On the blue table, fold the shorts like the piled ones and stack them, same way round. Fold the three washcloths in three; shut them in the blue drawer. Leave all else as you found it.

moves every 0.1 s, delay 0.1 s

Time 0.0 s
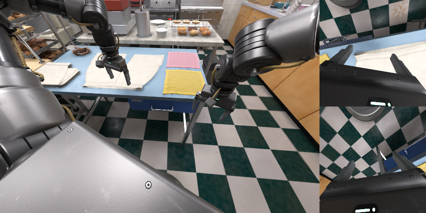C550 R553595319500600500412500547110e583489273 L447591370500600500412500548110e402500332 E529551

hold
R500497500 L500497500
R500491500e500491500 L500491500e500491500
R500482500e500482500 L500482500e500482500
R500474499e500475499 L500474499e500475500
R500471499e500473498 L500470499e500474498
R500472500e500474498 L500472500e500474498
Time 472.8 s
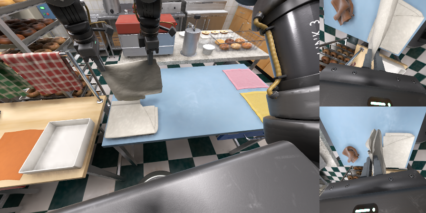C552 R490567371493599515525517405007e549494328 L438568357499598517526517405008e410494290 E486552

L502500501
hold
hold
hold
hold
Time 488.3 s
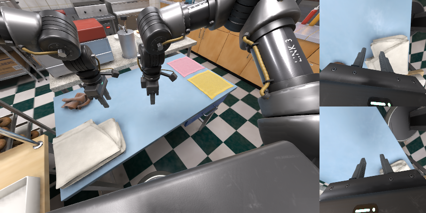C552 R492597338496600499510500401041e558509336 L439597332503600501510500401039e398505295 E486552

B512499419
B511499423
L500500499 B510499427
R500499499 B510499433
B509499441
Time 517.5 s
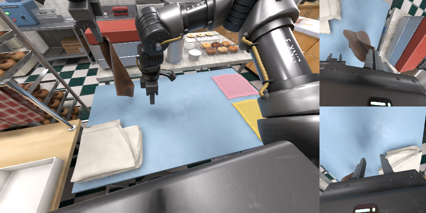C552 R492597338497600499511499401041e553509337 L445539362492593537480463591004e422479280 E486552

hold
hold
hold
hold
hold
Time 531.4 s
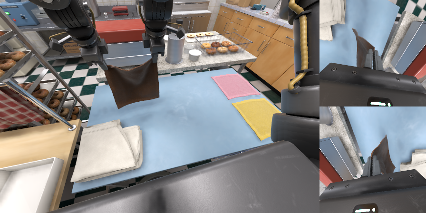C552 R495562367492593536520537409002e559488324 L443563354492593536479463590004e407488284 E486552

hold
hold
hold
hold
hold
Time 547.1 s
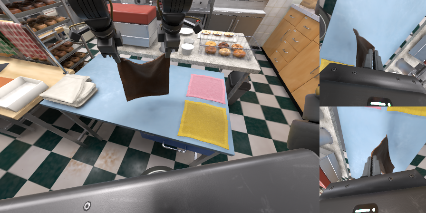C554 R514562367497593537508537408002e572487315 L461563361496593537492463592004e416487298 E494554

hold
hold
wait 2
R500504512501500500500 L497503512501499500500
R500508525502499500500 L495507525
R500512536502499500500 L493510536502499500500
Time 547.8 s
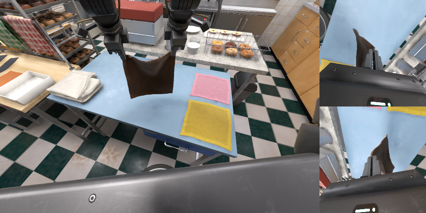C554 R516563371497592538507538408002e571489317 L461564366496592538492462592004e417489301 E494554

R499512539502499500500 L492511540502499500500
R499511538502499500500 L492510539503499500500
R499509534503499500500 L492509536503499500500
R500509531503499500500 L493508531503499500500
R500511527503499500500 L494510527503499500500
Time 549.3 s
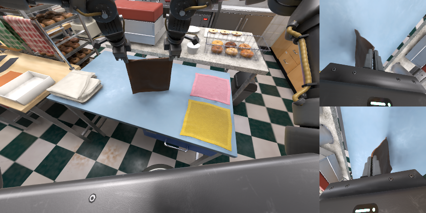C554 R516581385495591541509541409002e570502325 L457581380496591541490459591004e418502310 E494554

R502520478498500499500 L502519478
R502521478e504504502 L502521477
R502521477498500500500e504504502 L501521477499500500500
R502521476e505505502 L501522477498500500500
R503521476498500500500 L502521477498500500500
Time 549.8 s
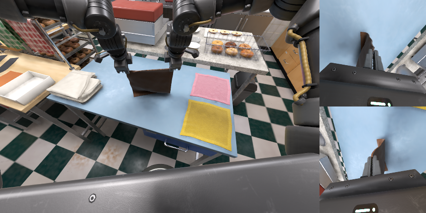C554 R517591374496592539509539408002e573504327 L458591370496592539491461591004e414505310 E494554

R503521478 L503520478e498505502
R502514486 L502513485e499502501
hold
R500500499
hold
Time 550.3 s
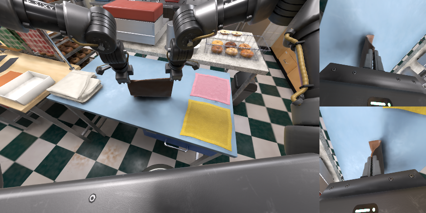C554 R518598367496593537509538408002e574506328 L459598362496592538491462592004e413506311 E494554

hold
L500500500
hold
R501500501
L500500500
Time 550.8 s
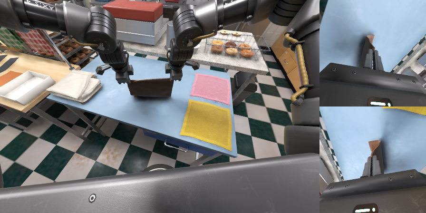C554 R518598367496593537509538408002e574506328 L459598363496592538491462592004e413506311 E494554

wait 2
L500500500
hold
R500494496499500499500 L499494497498500500500
R500484489497501499500 L499484491496501500500
R499474482496502499500 L499474487495502499500
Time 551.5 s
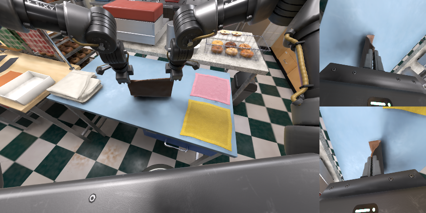C554 R518595366497593536509536407002e574505326 L459595361496593536491464593004e413505310 E494554

R499470478495502500500 L499470483495502499500
R499472478494502499500 L499472483495502499500
R499476479494502499500 L500476483494502500500
R499481478494503499500 L499481483493503500500e497484488
R499485477494503500500 L499485482494503500500
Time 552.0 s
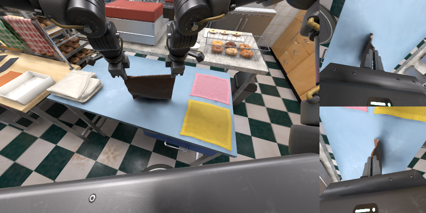C554 R518584357498596529506529404002e575496322 L459584355498596529494471596004e410497304 E494554

R499488474494503500500e500487491 L499488479494503500500
R499490472495503500500 L499490477495503500500
R498491470495503500500 L498491476494503500500
R498492470494503500500 L498492476494503500500
R498493470494503500500 L498493476494503500500
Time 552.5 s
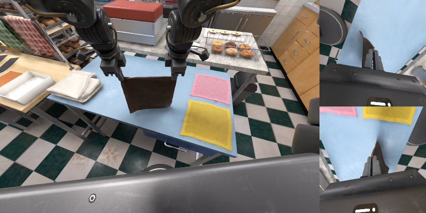C554 R517578344499598521501521402002e575491318 L458578344500598520499480598004e407492300 E494554

R498494469494503500500 L498494475495503500500
R498495469494503500500 L498495474495503500500
R498496469494503500500 L498496474494503500500
R498498470494503500500e499495496 L497498475494503501500
R498500471494503500500 L498500476493503501500
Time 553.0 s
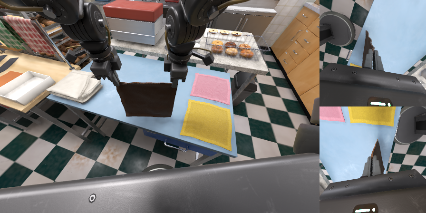C554 R516576329500599512496512401002e576489316 L457576332501599511504489599004e403490296 E494554

R498502471493503500500 L498501476493503501500e497497495
R497503471493503501500 L498502476493503500500e496498495
R497503471493502501500 L497503476494503500500
R497503471493502501500 L497503476494503501500
R497504471493502500500 L497504475493502501500
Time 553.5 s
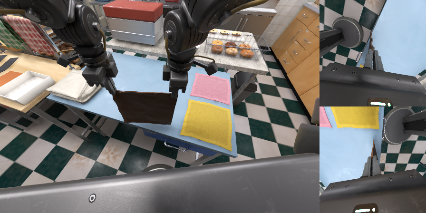C554 R515577314500600500491500400002e575489316 L456577319500600501510499600004e401489294 E494554

R497504471494503500500 L497504476493502501500
R497504471494503501500 L498504476493503500500
R497503471493503501500 L497504476493503501500
R498503477494502501500 L498503480494502501500
R499501487 L499501489
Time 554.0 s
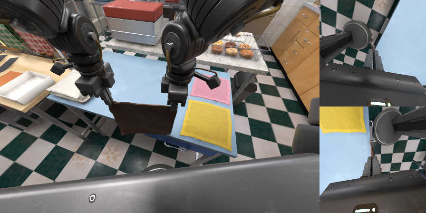C554 R514579301499600491487491401002e575491318 L455579309499600491513509599004e399490294 E494554

hold
R500500500
hold
hold
hold
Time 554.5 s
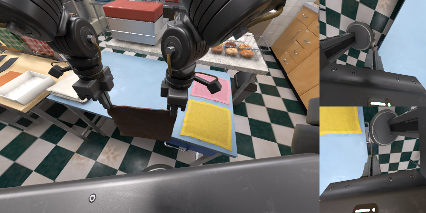C554 R513579299498599490487490401002e575492318 L455579307498599489513511598004e399491294 E494554

hold
hold
hold
hold
hold
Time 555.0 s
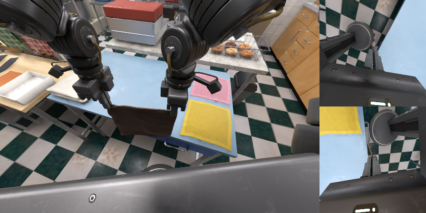C554 R513579299498599490487490401002e575492318 L455579307498599489513511598004e399491294 E494554

hold
hold
hold
hold
hold
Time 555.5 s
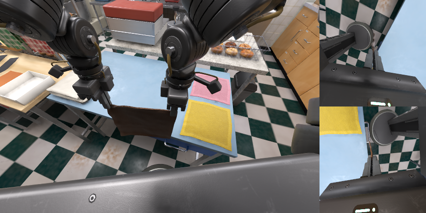C554 R513579299498599490487490401002e575492318 L455579307498599489513511598004e399491294 E494554

hold
hold
hold
hold
hold
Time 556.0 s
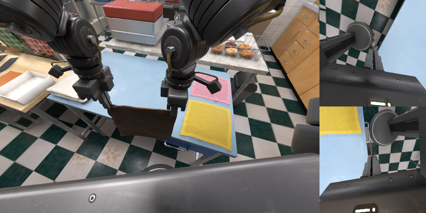C554 R513579299498599490487490401002e575492318 L455579307498599489513511598004e399491294 E494554

hold
hold
hold
hold
hold
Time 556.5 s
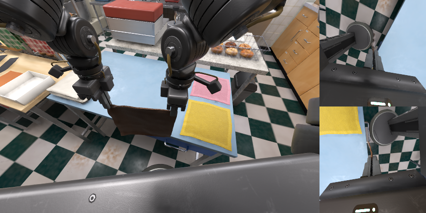C554 R513579299498599490487490401002e575492318 L455579307498599489513511598004e399491294 E494554

hold
hold
hold
hold
hold
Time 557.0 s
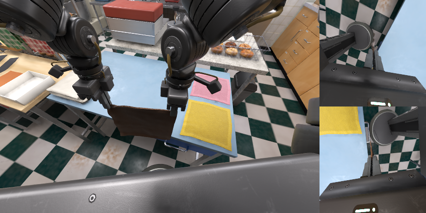C554 R513579299498599490487490401002e575492318 L455579307498599489513511598004e399491294 E494554

hold
hold
hold
hold
hold
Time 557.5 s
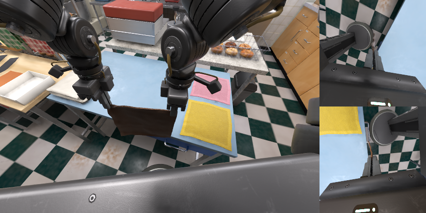C554 R513579299498599490487490401002e575492318 L455579307498599489513511598004e399491294 E494554

hold
hold
hold
hold
hold
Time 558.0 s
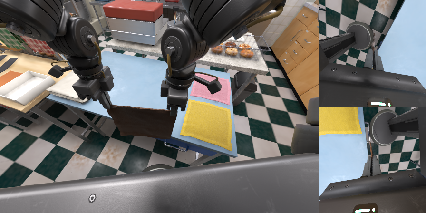C554 R513579299498599490487490401002e575492318 L455579307498599489513511598004e399491294 E494554

hold
hold
hold
R500501500e500498498 L500502500
R501509502 L501509502500501500500
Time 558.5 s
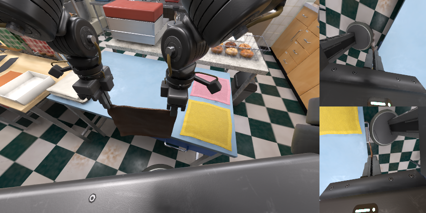C554 R513579299498599490487490401002e575491318 L455579307498599489513511598004e399491294 E494554

R502517505 L502517504e504508510
R503521508499501500500 L502521506e505510512
R503520511 L503521508500501500500e505511513
R503517514500501500500 L503517512501501499500e505511511
R504514517501500499500 L504514516
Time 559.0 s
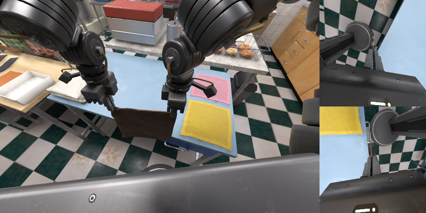C554 R514587302498599489486489402002e574497322 L456587309498599489515511598004e401495299 E494554

R504511522502500499500 L504511521501500500500
R505509527 L505510526502500500500
R506509531502500500500 L506509531
R506509532 L506509532
R506509531 L506508532501500500500
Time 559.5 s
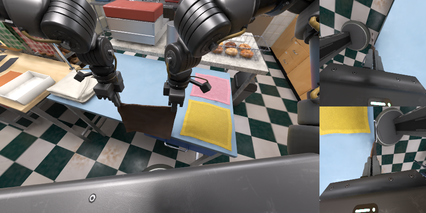C554 R517592315499600491486491401002e576502325 L458592322499600491515509599004e406500305 E494554

R505509529502500500500 L505509529502500500500
R505511526e502506503 L505510527
R504512524502500500500 L504512524502500500500
R504513523502500500500 L504513523502500499500
R504514522 L504514522502500499500e510509508
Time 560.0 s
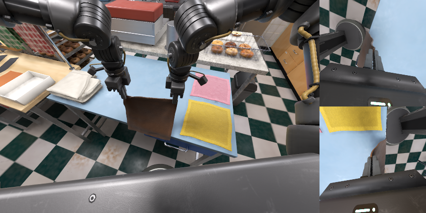C554 R519597328499600494486494401002e577506327 L460597335499600494515506599004e411505310 E494554

R504514521502501499500 L504515521502500500500
R503515520 L503515520502500500500
R503515519502500500500 L503515520502500500500
R503516520502500500500 L503516520502500499500
R504515521502500500500 L504516521502500500500
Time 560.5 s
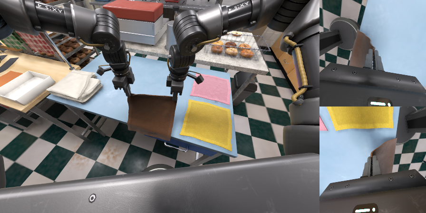C554 R520605338500600496486496401002e577512330 L462605345500600496515504599004e416511314 E494554

R504516520502500500500 L504516521502500500500
R503516520502500500500 L504515521502500500500
R503515521502500500500 L503515520502500499500
R503515522502500500500 L503515521502501500500
R503515522e495507503 L503515522502501500500
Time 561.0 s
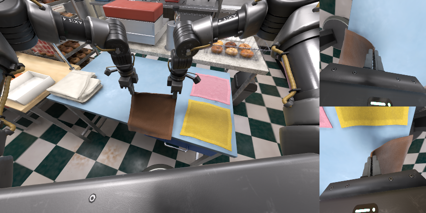C554 R522612348500600499486499401002e575518332 L463612355500600499514501599004e422518318 E494554

R504515522e494507503 L504515522
R504515522501500499500e494510504 L504515522
R503515522 L503515522502500500500
R503515523502501500500 L503515523
R503515523502501500500 L503515523
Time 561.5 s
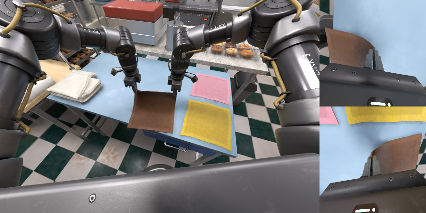C554 R524621360501600500486500401002e572523334 L465621367500600501515499599004e429525321 E494554

R504515523 L504515523501500500500
R504515522 L504515523
R504515523501500500500 L503516523502500500500e519525505
R503515523502500500500 L503516523e519527504
R503515521 L503515521e520529504
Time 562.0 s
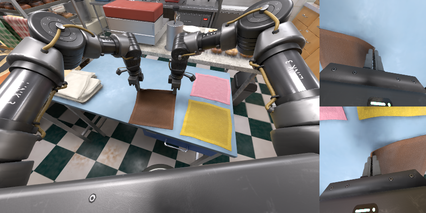C554 R525627370500600502486502401002e569530336 L466628377500600502515498599004e439536324 E494554

R502510514 L502509514
L501504506501500500500
hold
hold
hold
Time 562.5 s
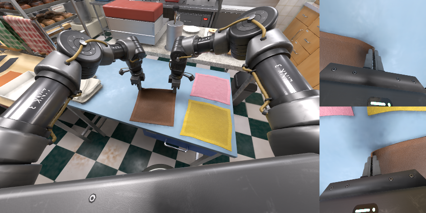C554 R526631375501600503486503401002e567532337 L467631382500600503515497599004e443541324 E494554

hold
R500498497503500499500 L499498497502500500500
R499495493505500499500 L499495493505500499500
R498493489507500499500 L498492490507500498500
R497493489507500499500 L498491490508500498500
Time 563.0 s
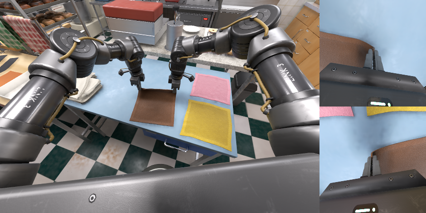C554 R526630373501600507486507401002e569530336 L467630380501600507515493599004e435538324 E494554

R498495489507499499500 L498494490507499499500
R499497490507499499500 L499496491507499499500
R499498488508500499500 L499499489507500499500
R498499486509500499500 L499499487508500498500
R497499484509500499500e498492498 L498499485509500498500
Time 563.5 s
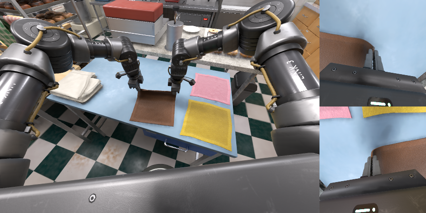C554 R525628368503598520486520403002e571527335 L466628375503598519514480597004e423534322 E494554

R497499483508500499500 L497499485509500498500
R497500483508500499500 L498500485508500499500
R498501484508500498500 L498500485508500499500
R498502484509500498500 L498502486509500499500
R498504484509500499500 L498504486509500498500
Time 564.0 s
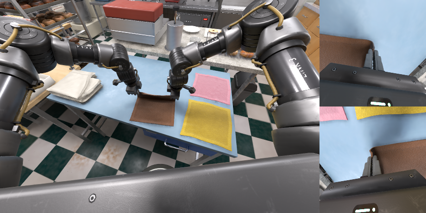C554 R524628360505594533487534407002e568525335 L465628368505594533513466593004e413533320 E494554

R497507484509500499500 L498508486508500498500
R498510485508500499500 L498510486508500499500
R498512487508500498500 L498512488509500499500
R498513488508500498500 L498512489509500499500
R498512489507500499500 L498512490507500499500
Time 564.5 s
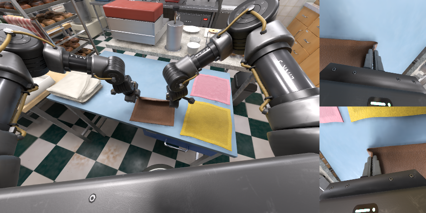C554 R523632353507588546488547412002e558529336 L464632362507588547512453587004e408538320 E494554

R498511490506500499500 L499511491505500499500
R500511491505500499500 L499511492505500499500
R500511493505500499500 L500511493505500499500e499510501
R499511493504500499500 L499512493504500499500e500508501
R499511493504500499500 L499510493504500500500e501509501
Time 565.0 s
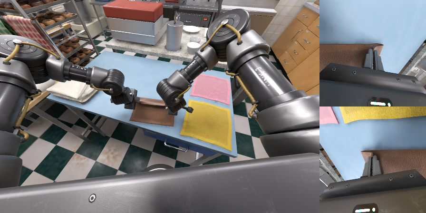C554 R522638348508583555489555417002e549535336 L464638358508583555511445582004e407543320 E494554

R499507495 L499506495503500500500
hold
L500500500
hold
hold
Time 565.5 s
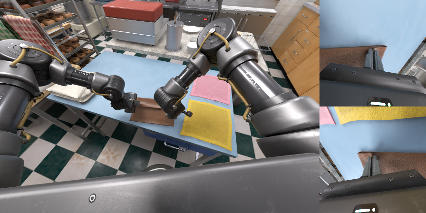C554 R522640347508582557489557419002e546537335 L463640356508582557511443581004e406545320 E494554

R500500500501500500510 L500501500500500500510
R500500500501500500513 L500502501500500500512
R500499499 L500501500
R500498499500501500505 L500498499500500500512
R500498498
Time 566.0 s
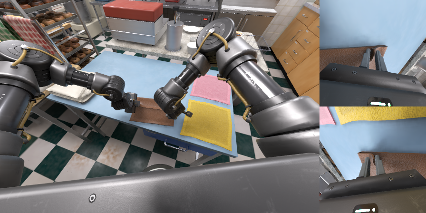C554 R522640347508582557489558419017e545537335 L463640356508582557511443581018e406545320 E494554

R500498497500500500500 L500498497
R499497495 L499498496
R499496494 L499496494
R499495492 L499495492
R499495492500500500503 L499494491500500500503
